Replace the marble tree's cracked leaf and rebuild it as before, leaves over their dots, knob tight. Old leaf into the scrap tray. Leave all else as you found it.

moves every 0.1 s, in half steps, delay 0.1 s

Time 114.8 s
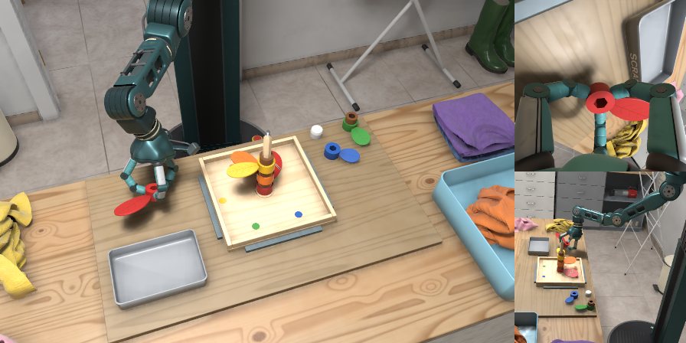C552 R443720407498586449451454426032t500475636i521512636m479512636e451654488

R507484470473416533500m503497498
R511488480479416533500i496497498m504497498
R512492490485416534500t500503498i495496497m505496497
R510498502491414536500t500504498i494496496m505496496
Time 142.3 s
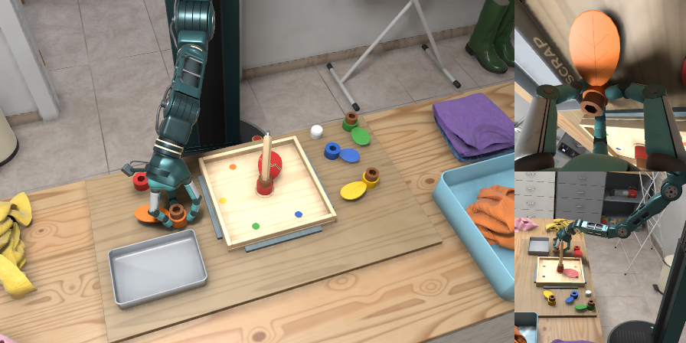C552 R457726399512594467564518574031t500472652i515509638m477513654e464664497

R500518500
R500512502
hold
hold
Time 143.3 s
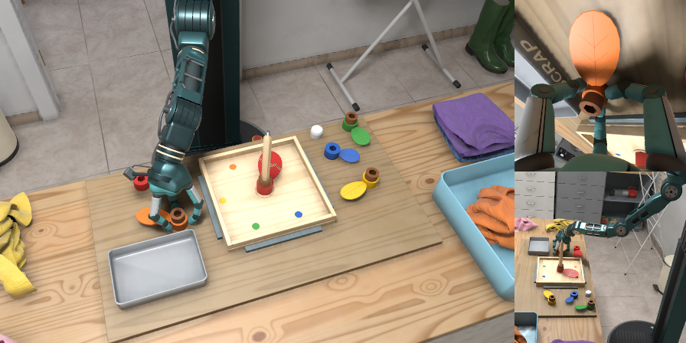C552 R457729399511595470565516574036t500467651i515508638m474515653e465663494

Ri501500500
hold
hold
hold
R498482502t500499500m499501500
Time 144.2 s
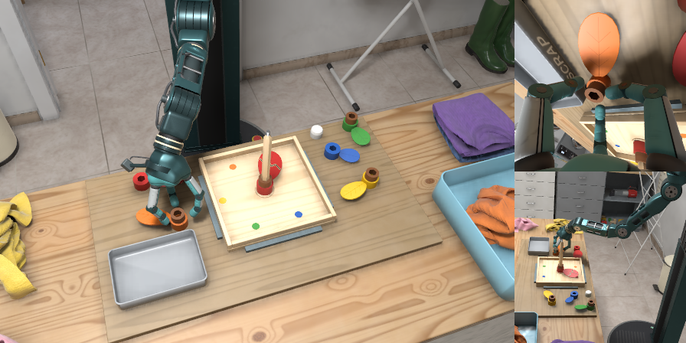C552 R457721401511594469564517575043t500463652i515509638m469518653e465665497

R553468546492484496500
R570474560490476494500
R578478567488472494500
R580482569488470494500
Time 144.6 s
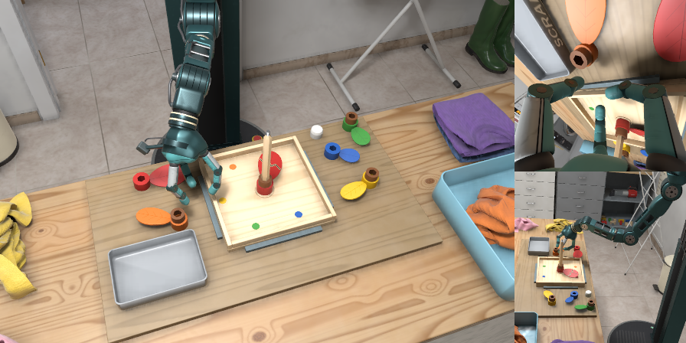C552 R469714411519592465554520582044t500463652i515509638m468518652e467672509

R584486565490468492500
R584490561490468490500
R580492553490470490500
R567498534494474492500
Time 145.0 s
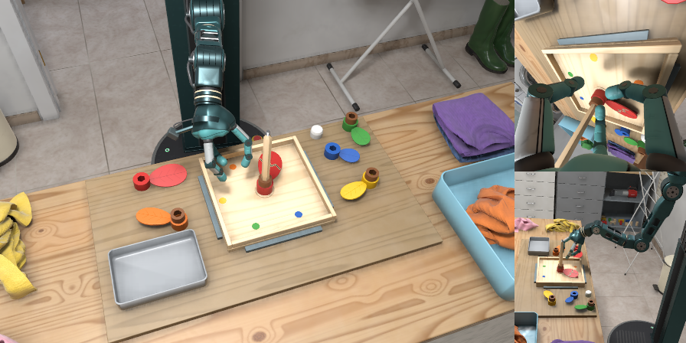C552 R488711425532587464535525590044t500463652i515509638m468518652e469678525

R550502516496482494500
R526502505
hold
R500500500502498500500
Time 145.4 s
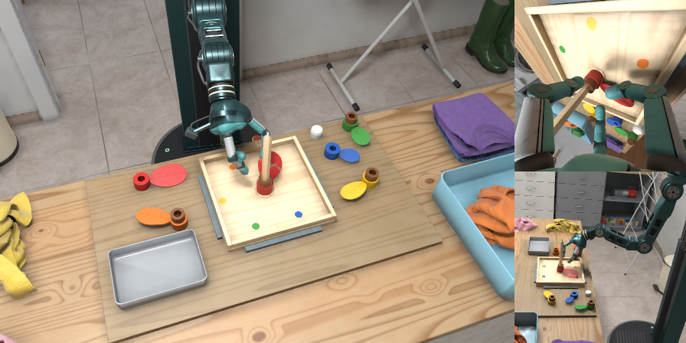C552 R497711428539585465526526593044t500463652i515509638m468518652e470679529

hold
R498500500500500500500
hold
hold
hold
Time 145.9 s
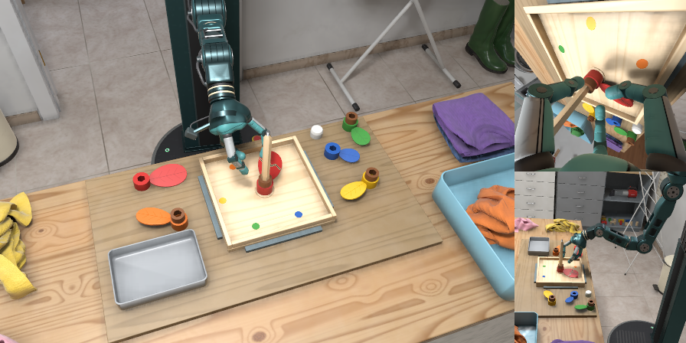C552 R496711428539586466525526593044t500463652i515509638m468518652e469679529

R512502488
R525502479
R529502475
R527504477
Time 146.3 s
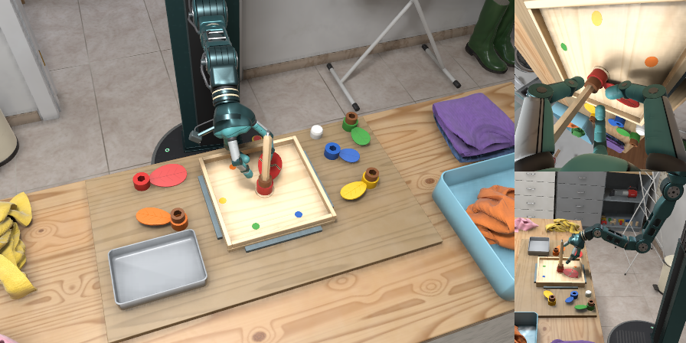C552 R500711426539586466525526593044t500463652i515509638m468518652e470679526

R523506481
R517510485
R512520488
R508530492
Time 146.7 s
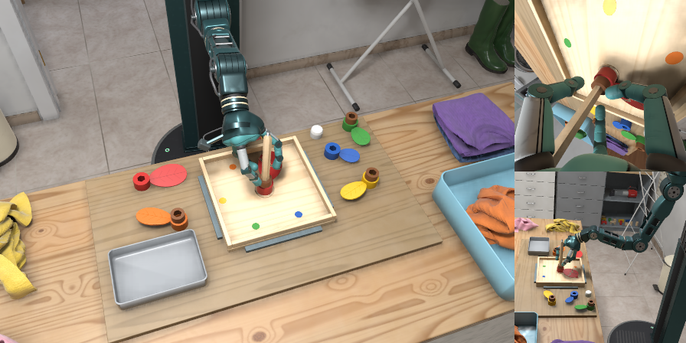C552 R504713421539586466525526593044t500463652i515509638m468518652e472677522

R506530494
R506522494
R504510496
hold
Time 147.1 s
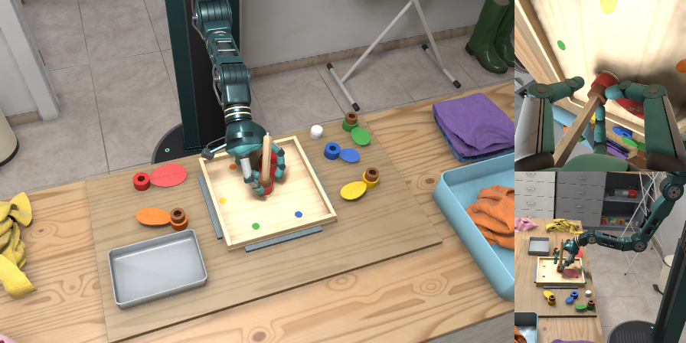C552 R506719420539586466525526593044t500463652i515509638m468518652e473677521

hold
hold
Rt500504502m503498501
hold
Rt500505501m503498501
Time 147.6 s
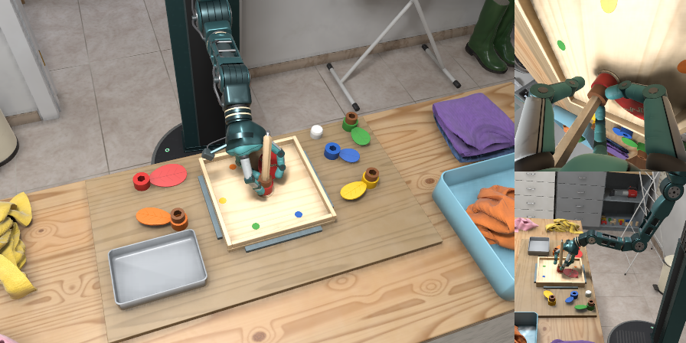C552 R506719420539586466525526593042t500465653i515509638m469518653e473677521

Rt500508500m503498501
Rt500508499m503498501
Rt500508499m503498501
Rt500507499m504498501
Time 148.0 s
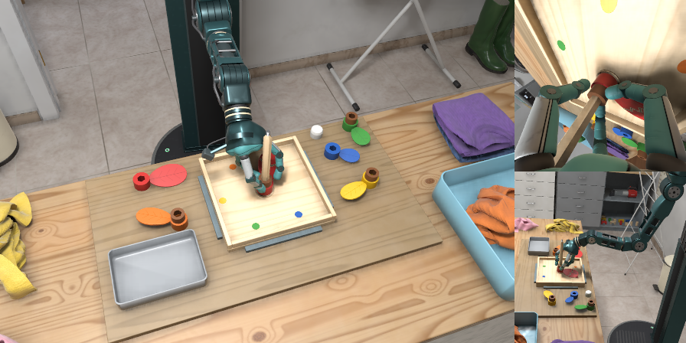C552 R506719420539586466525526593033t500474654i515509638m473516654e473677521

Rm505497500
Rm505497499
Rt500504499m506497499
Rt500505498m506497499
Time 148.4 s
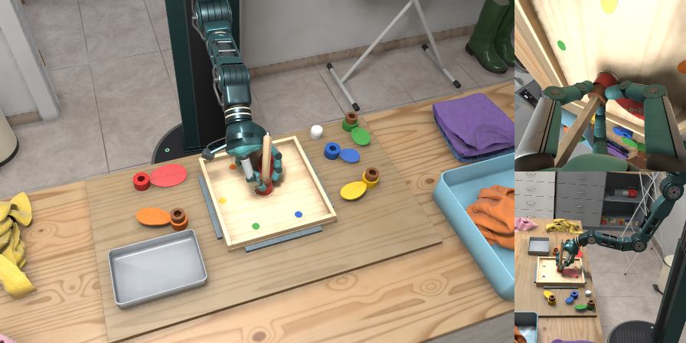C552 R506719420539586466525526593026t500479653i515509638m478513654e473677521

Rt500506498m505497499
Rt500506497m506497498
Rt500506497
Rt500506497
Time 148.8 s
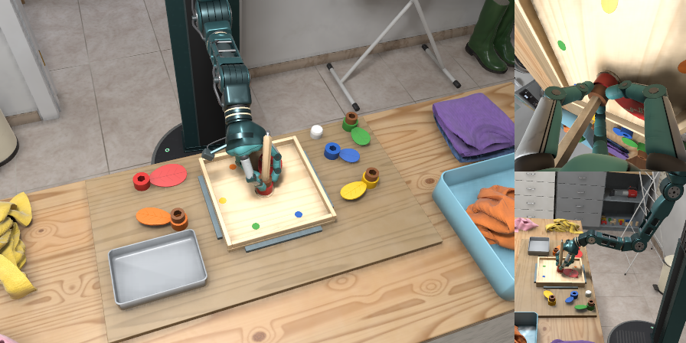C552 R506719420539586466525526593024t500480653i516509638m480511654e473677521

hold
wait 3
R500496500
R500480500
R500458500500500502500
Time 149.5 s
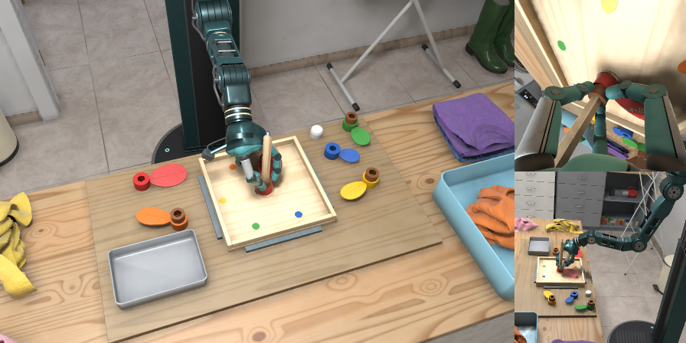C552 R506719420539586466525526593024t500480652i516509638m480511654e473677521

R500438500
R502426500
R500422502502500500500
R500422500
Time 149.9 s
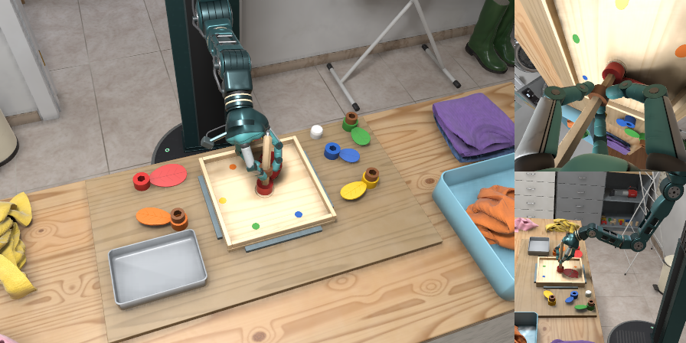C552 R506707420538586466525526593024t500480652i516509638m480511654e474676519

R500422500
R500426502
R500438500502500502500
R502452500504500504500
